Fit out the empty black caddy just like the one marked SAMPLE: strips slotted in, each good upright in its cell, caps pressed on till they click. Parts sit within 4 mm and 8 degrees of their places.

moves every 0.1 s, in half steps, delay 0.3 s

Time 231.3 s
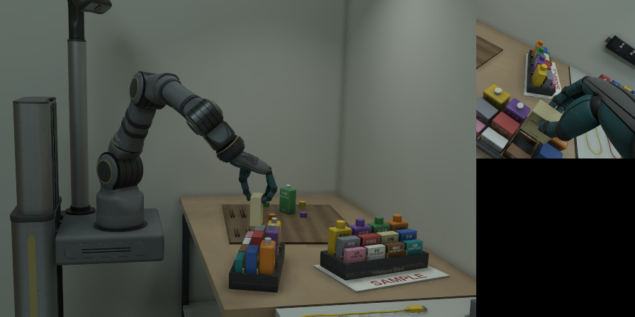C508 R512570562505597525599498486020t514522604i518555605m503555605e446513618

hold
R500498502
R500500502
R502504500500502500500
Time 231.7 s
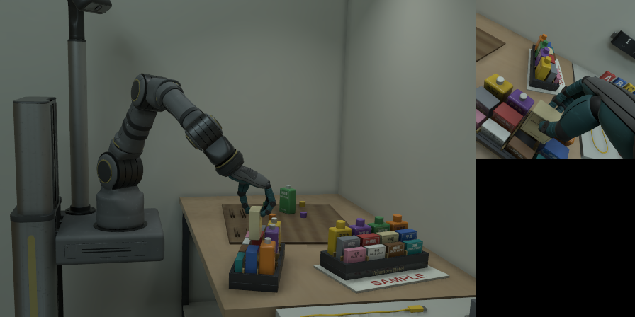C508 R512574562505597525599498486020t514522604i518555605m503555605e446514618

R502510500500504500500t500508498m500498500
R504520499
R502528500
R502534500
R500536500
R500536502
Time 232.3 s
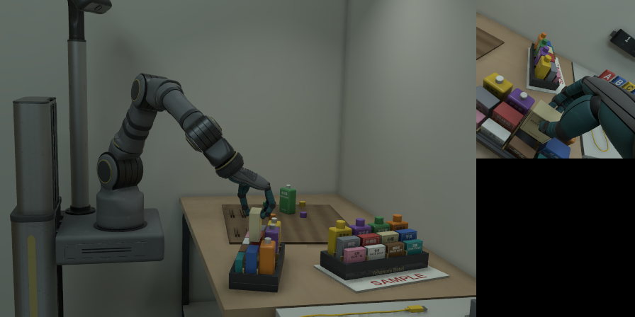C508 R512577562505597525599498485020t513523604i518555605m503556605e447514618

R500536500
R500534500
R500528500
R500518500
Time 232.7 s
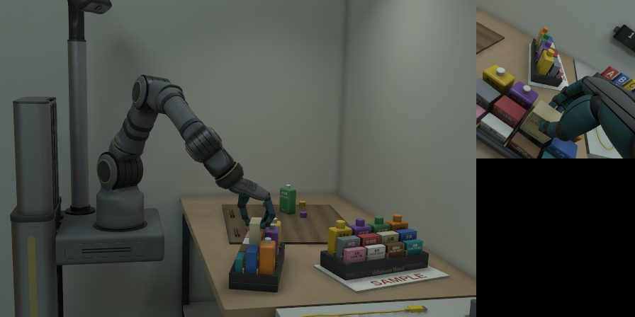C508 R512582562505597525599498485020t513523604i518555605m503556605e447515617

hold
hold
hold
hold
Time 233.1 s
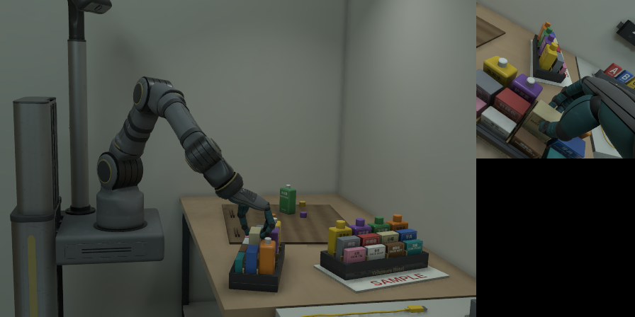C508 R512587562505597525599498485020t513523604i518555605m503556605e448516616

hold
R502498502
R503498504
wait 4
R500508502
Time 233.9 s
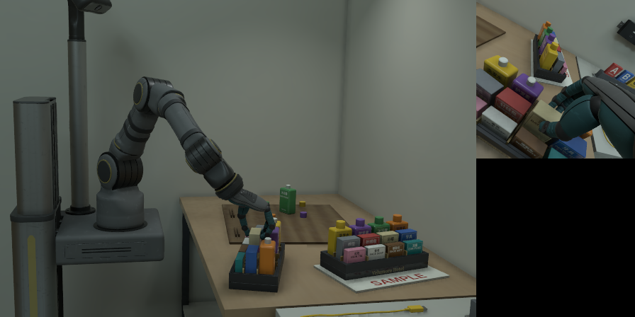C508 R513587562505597525599498485020t513523604i518555605m503556605e448516616

R500514502
R500522502
R500522500
R500522500
R500520500
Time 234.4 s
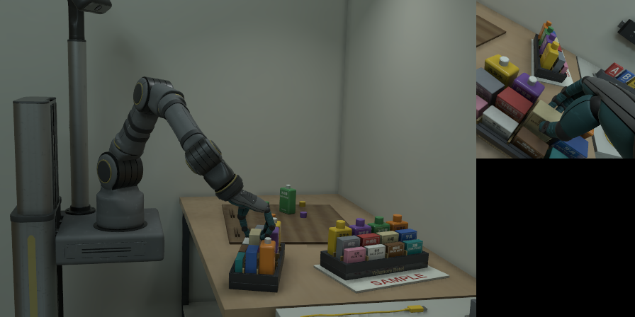C508 R512588563505597525599498485020t513523604i518555605m503556605e448516616

R502514500
hold
hold
hold
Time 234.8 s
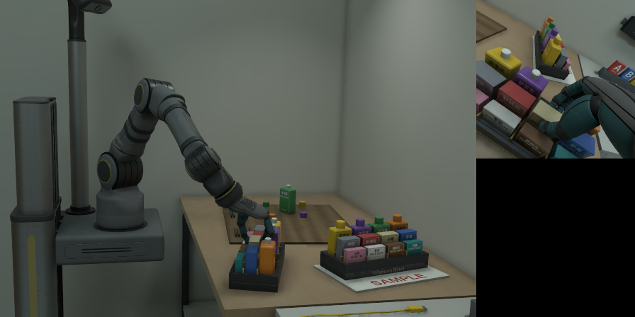C508 R512593562505597525599498485020t513523604i518555605m503556605e449517615

Rt500506499i499496499
Rt500502500i500499500m500499500
Rt500499500i500501500m500501500
Rt500499500i500501500m500502500
Rt500498500i500502500m500502500
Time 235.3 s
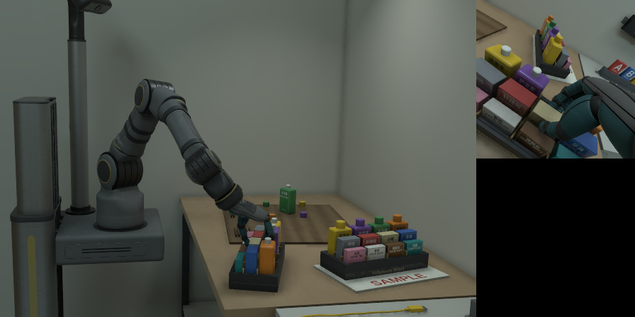C508 R512593562505597525599498485020t513522604i518555605m503556605e449517614

Rt500498500i500502500m500503500
Rt500495500i500506500m500506500
Rt500492500i500509500m500509500
hold
hold
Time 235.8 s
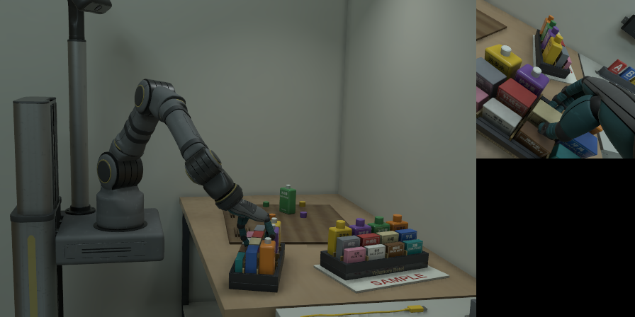C508 R512593562505597525599498485026t513520605i518558605m503559605e449517614

Ri500502500
hold
R500498502
R500484502
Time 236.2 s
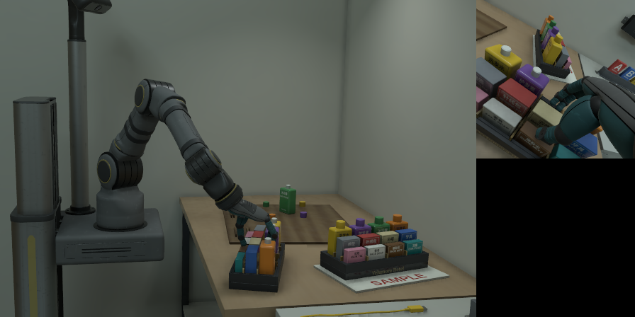C508 R512593562505597525599498485042t513512605i518566605m503567606e449517614

R500466502
R500442502
R503426508500498500500
R510424539500494500500
R519432574498488500500
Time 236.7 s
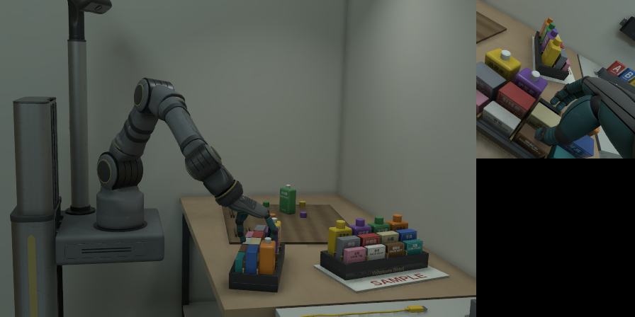C508 R512589563505597525599498485042t513512605i518566605m503567606e448516616

R526450607496482501500
R530462623496478501500
R531474631496478501500
R532480635496478501500
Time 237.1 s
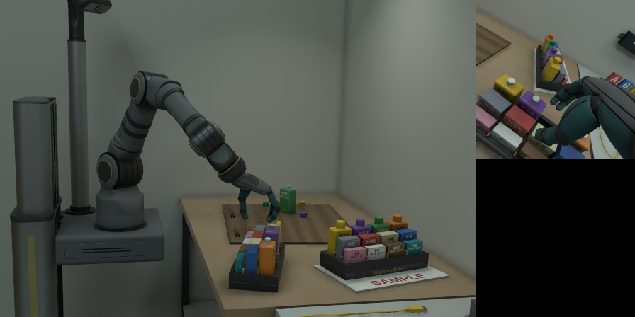C508 R515577572504597524599498490042t513512605i518566605m503567606e444511623

R532484635496478501500
R532488635496478501500
R533492633496478501500
R532494635496478501500
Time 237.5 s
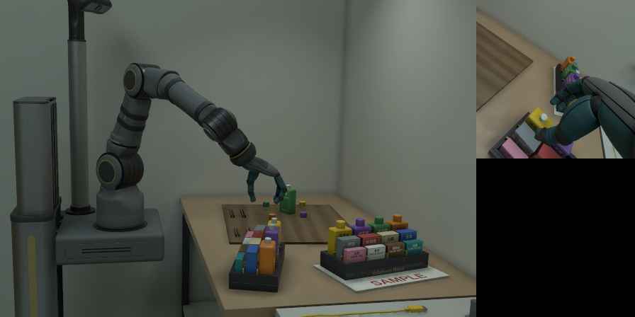C508 R519573592501598522600498502042t513512605i518566605m503567606e440507630

R532496635496476499500
R532496635496476499500
R531500633496478499500
R531500633496478499500
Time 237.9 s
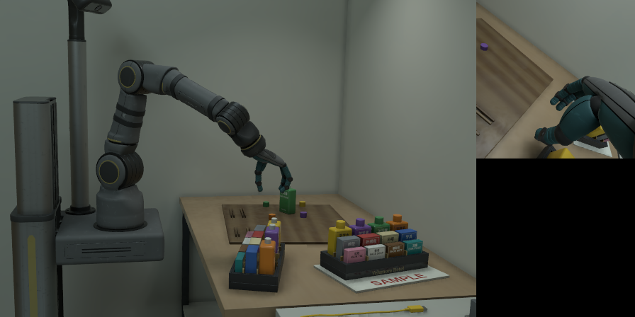C508 R525572618498598519599499516042t513512605i518566605m503567606e435504638

R532502635496478499500
R532504635496478499500
R532508635496478499500
R531510633496478499500
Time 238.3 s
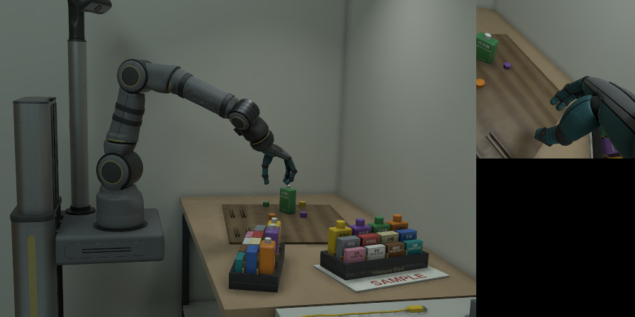C508 R530572641497599515595499530042t513512605i518566605m503567606e435504641

R531512633498478498500
R531514633497478496500
R531518633497478496500
R531524629495478497500
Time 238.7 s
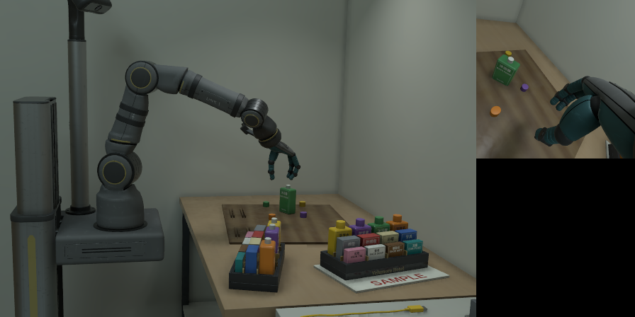C508 R535573661496599512591499540042t513512605i518566605m503567606e438505643

R530530621495480497500
R526536607497482496500
R518542584500486498500
R513544561500490498500
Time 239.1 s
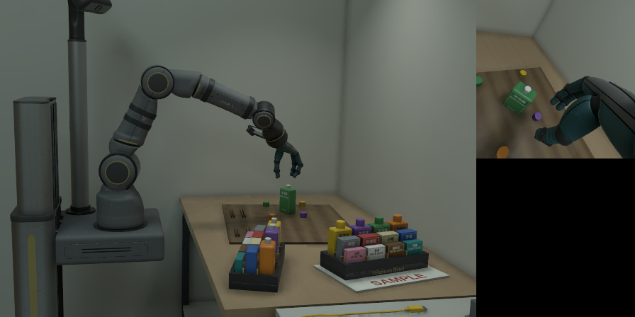C508 R540577686495600509585499553042t513512605i518566605m503567606e449509648

R507532533
hold
hold
R500500498
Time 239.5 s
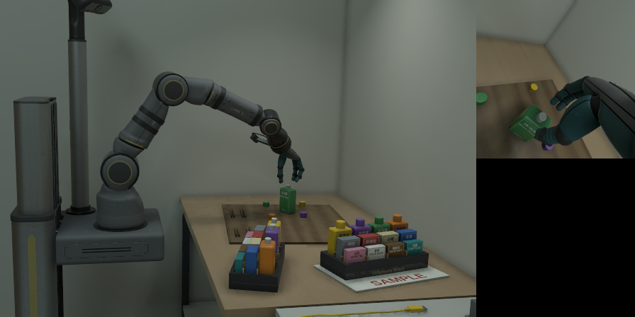C508 R543584699496600508581499559042t513512605i518566605m503567606e456513652

hold
R502500498
hold
R502504498
R501514496500498500500
R501524496
R501526496
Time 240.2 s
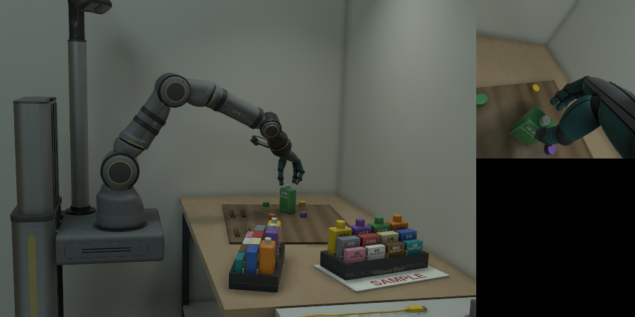C508 R543585699496600508581498559042t513512605i518566605m503567606e456513652

R500524498
R500522500
R500518500
hold
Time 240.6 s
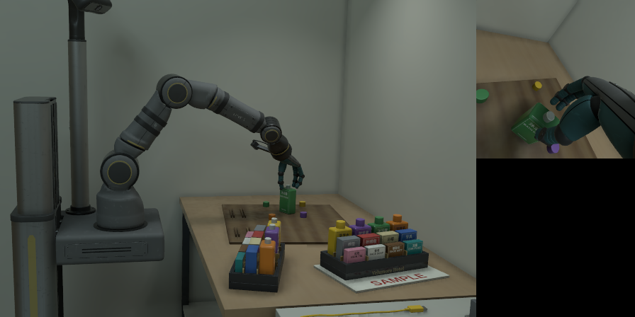C508 R543589698496600508580499560042t513512605i518566605m503567606e457514652

hold
hold
hold
hold
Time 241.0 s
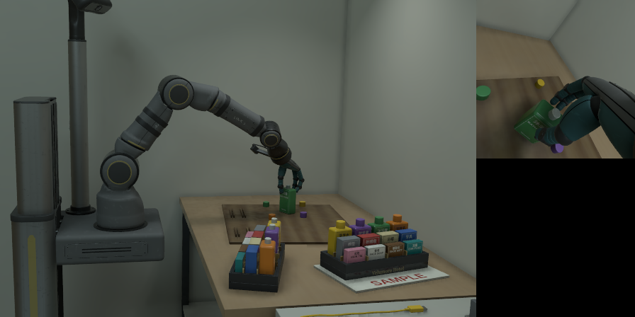C508 R543592699496600508580499560042t513512605i518566605m503567606e458515652

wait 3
Rt500506500i500495500m500495500
hold
Ri500495500m500494500
Rt500505500i500494500m500494500
Rt499505500i500494500m500494500
R502500498t499500500i500494500m500494500
Rt500504499i500497499m500499499
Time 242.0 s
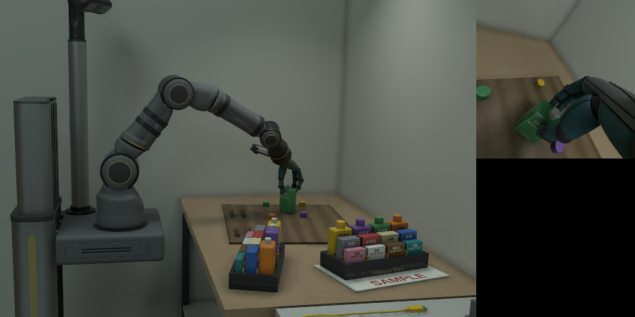C508 R543592699496600508580499560031t513517605i518561605m503561606e458515652

Rt501510497i500496498m500498498
R500500498t501516496i500495498
Rt501514497i500494499m500497499
R500490498i499492498m500495499
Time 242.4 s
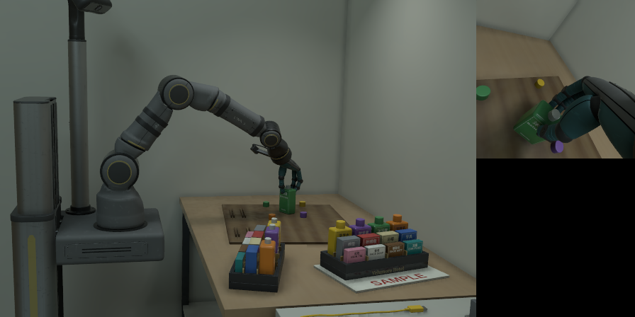C508 R543592698496600508580499560028t513517605i518558605m503558606e458515652

R500474498
R499454490502502500500t501511498
R497436478502504500500
R493426454500508500500
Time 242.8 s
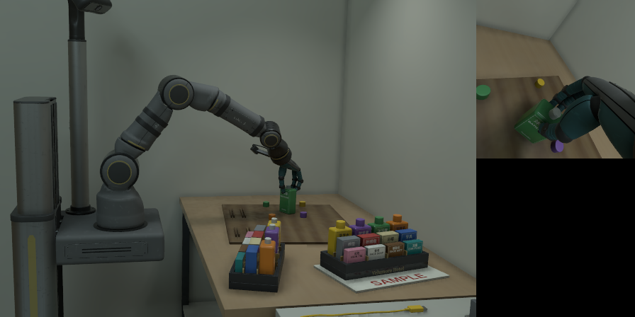C508 R543592698496600508580499560027t513520604i518559605m503559605e458515652

R488422429500510500500
R484428405500514500500
R482434387500518500500
R480444378500520500500
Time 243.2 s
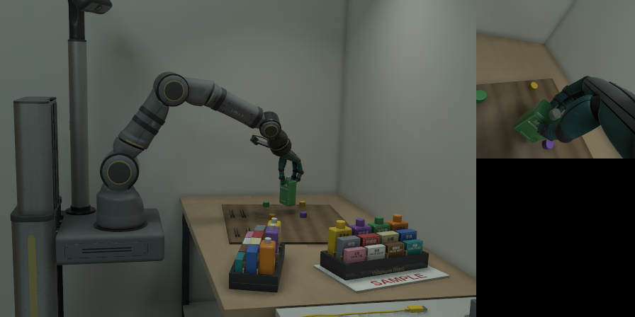C508 R542581694496600508582498557027t513519605i517558605m503558605e452511650

R479454372500522502500
R479462368500522502500
R479468366498522502500
R479470366498522500500
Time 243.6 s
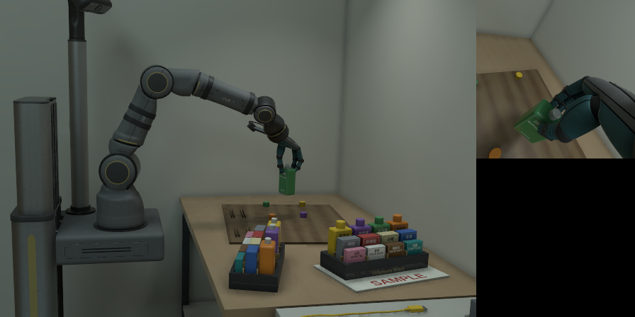C508 R539570675498600509587498549027t513519605i517558605m503558605e442506645

R477474366498522500500
R477478366500522500500
R477482366500522500500
R478484364500522500500
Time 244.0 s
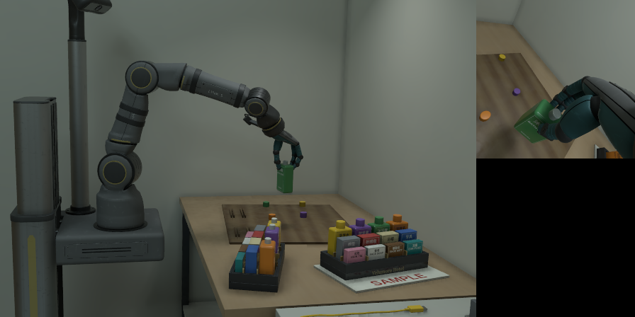C508 R536565655498600509592498538027t513519605i517558605m503558605e437505643

R479486366498522500500
R478488364498522502500
R479490366500522502500t500513497
R478492364500522500500
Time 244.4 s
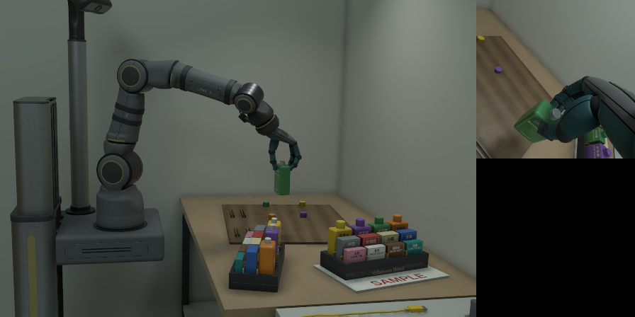C508 R532562632500600509597498526027t513519605i517558605m503558605e434504641

R478494364500522500500
R478496364498522500500
R478498364498522500500
R479500366498522500500
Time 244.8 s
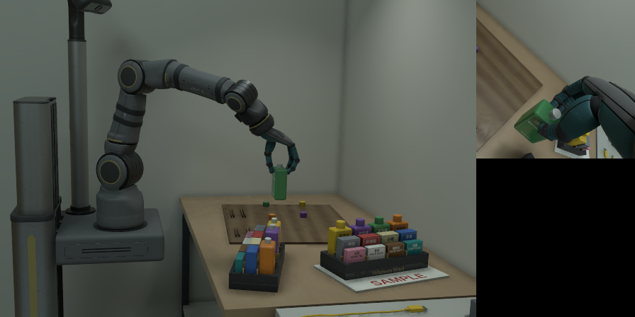C508 R528560609500600509599498513026t513519605i517558605m503558605e436505637

R479504366500522500500
R477508370500522500500
R480514378500520500500
R484524403498516500500
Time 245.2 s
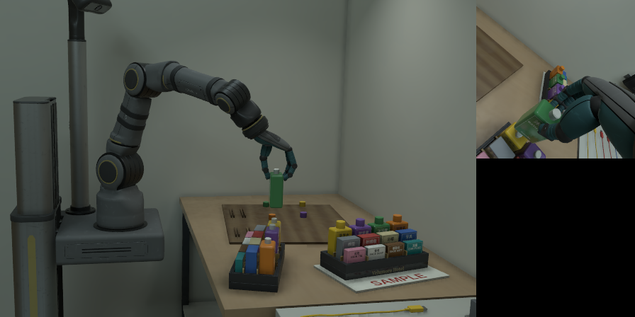C508 R525559586502600509600498500026t513519605i517558605m503558605e440507631

R491542441498510500500
R496544474
R499532494
hold
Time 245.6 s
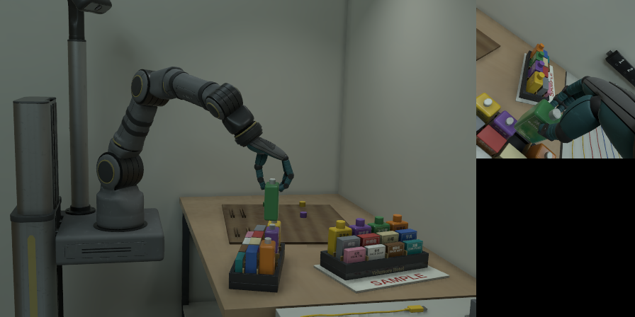C508 R521563563502600509599499487026t513519605i517558605m503558605e447513622

hold
hold
hold
hold
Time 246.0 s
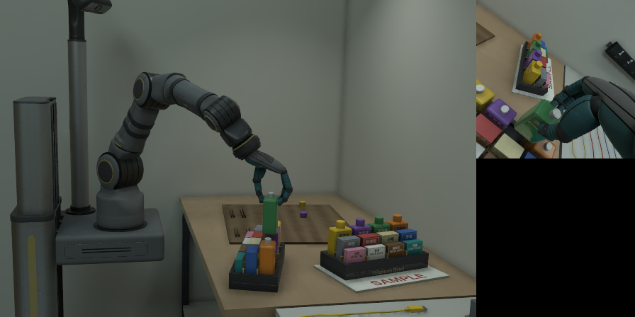C508 R520568561502600508599499486026t513519605i517558605m503558605e447513621

hold
R502498502
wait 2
R503504504
R503510504498500500500
R505520503
R502528502
R502534502
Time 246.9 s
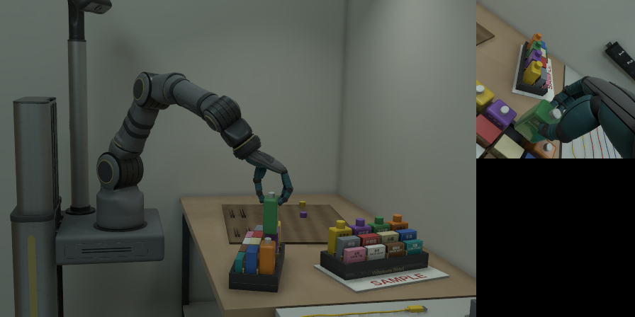C508 R521568561503600508599499486026t513519605i517558605m503558605e447513621

R500536500
R500536500
R500536500
R500536500
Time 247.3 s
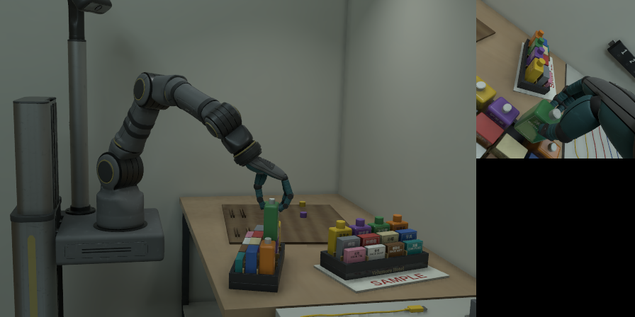C508 R521573562502600507599499486026t513519605i517558605m503558605e448513621

R500534502
R500530500
R498526502
R498524500
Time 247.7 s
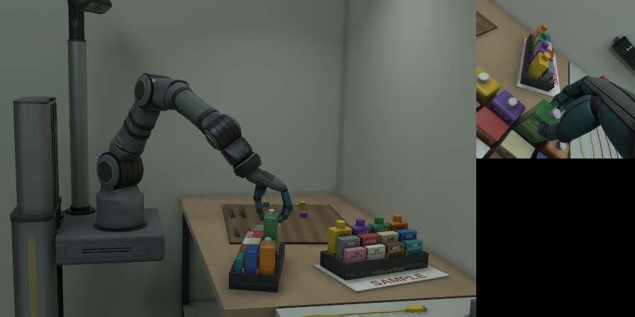C508 R521579562502600507599499486026t513519605i517558605m503558605e449514620

R498520502
R500514500
hold
hold
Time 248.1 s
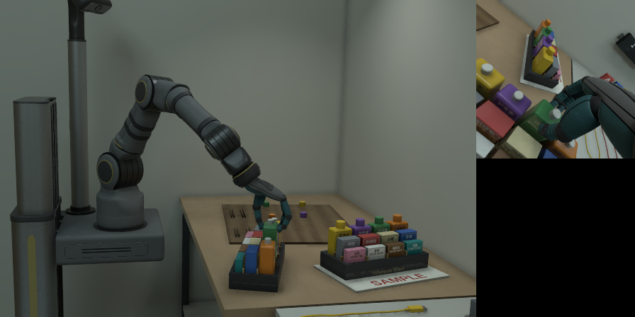C508 R521583562502600507599499486026t513519605i517558605m503558605e449514619

hold
R500506502
R502514502
R502520500
R502520500
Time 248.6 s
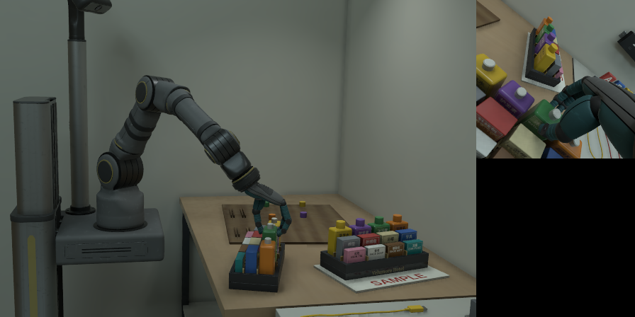C508 R521585562502600507599499486026t513519605i517558605m503558605e449515619

hold
R500506500
hold
R500500500
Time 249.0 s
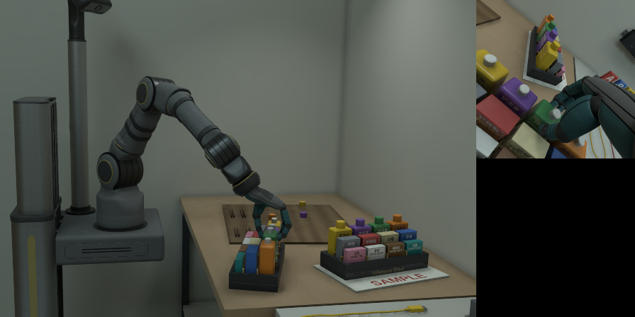C508 R521588562502600507599499486026t513519605i517558605m503558605e450515618

hold
Rt501510498i500495499m500497499
Rt500503500i500498500m500499500
Rt500499500i500501500m500501500
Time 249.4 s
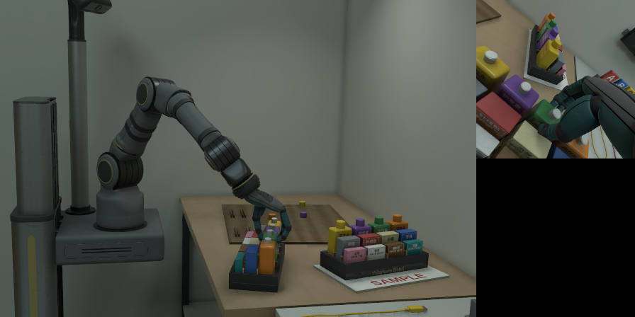C508 R521589562502600507599499486027t513519605i517558605m503559605e450516618

Rt500499500i500501500m500501500
Rt500498500i500502500m500502500
Rt500498500i500502500m500503500
Rt500495500i500505500m500506500
hold
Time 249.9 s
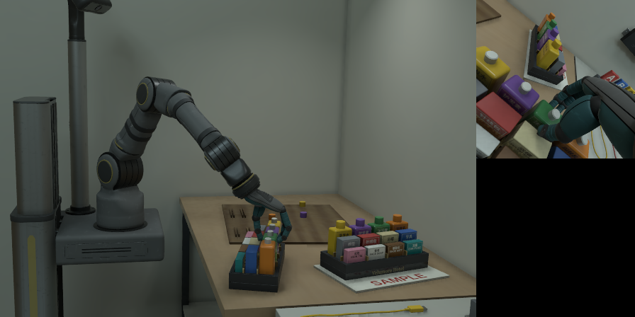C508 R521589562502600507599499486030t513517605i517560605m503560606e450516618

Rt500497500
hold
R500498500
R500484500
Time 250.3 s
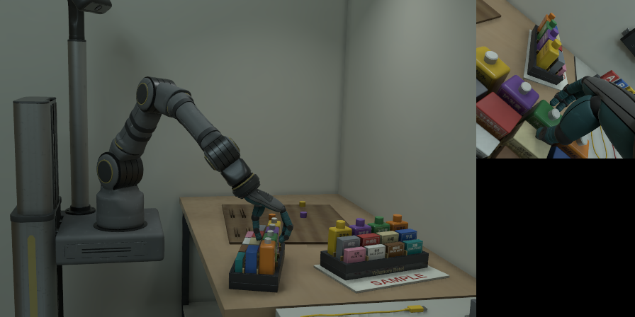C508 R521589562502600507599499486040t512513605i517565605m503566606e450516618

R503466504
R507452523500504500500
R515450546498508500500
R522458582498514500500
R530468607498518500500
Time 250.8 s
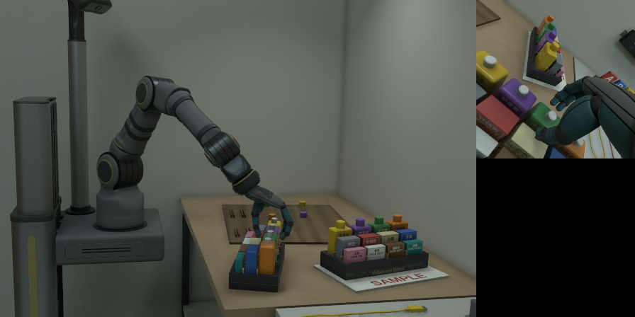C508 R521585562502600507599499486040t512513605i517565605m503566606e449514619

R532478627498522500500
R534484635498522502500
R532490637498522502500
R532492637498522502500
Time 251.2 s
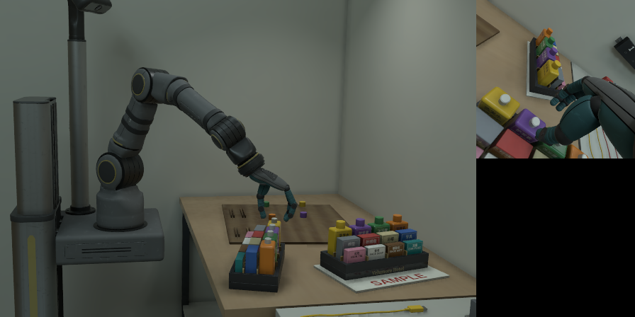C508 R525579578503600506597498476040t512513605i517565605m503566606e444508630

R530496639500520500500
R528496639500520500500
R524500640500520500500
R520500639498520500500
